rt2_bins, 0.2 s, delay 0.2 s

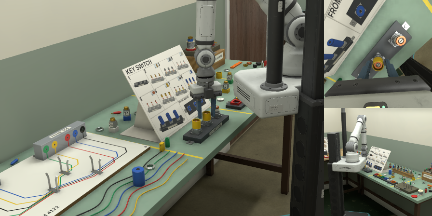R 112 333 64, 0 -1 -100, 3 -100 1, 42. Base. Camera -1386 771 683, 92 -16 -35, -20 -98 -6

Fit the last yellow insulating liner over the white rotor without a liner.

0 128 128 142 128 128 128 157 128 128 128
